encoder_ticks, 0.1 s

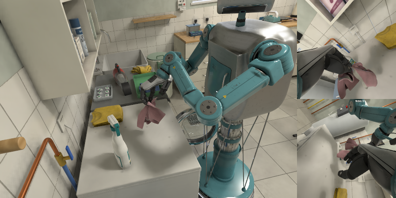R joints 17 29 -24 137 41 -71 -32, 407 -91 1033, 52 9 -85, 23 94 25, 39, tips 15 20 125, 21 74 125, 4 74 125. L joints 65 14 -61 108 14 -113 73, 514 61 1084, 17 4 -98, -95 -25 -18, 0, tips 12 -39 125, 21 -49 125, 4 -51 125. Torso joints 377. Base. Camera 584 782 1555, -9 -84 -53, -98 17 -10
2246,2377,1776,3609,2516,1236,1681,39,15,20,125,21,74,125,4,74,125,2785,2203,1354,3282,2213,767,2882,0,12,-39,125,21,-49,125,4,-51,125,377,0,0,2048

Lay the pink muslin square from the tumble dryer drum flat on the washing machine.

2274,2360,1721,3622,2457,1220,1657,39,16,20,125,21,74,125,4,74,125,2803,2189,1338,3257,2222,776,2897,0,19,-75,107,19,-27,114,5,-41,119,376,0,0,2048
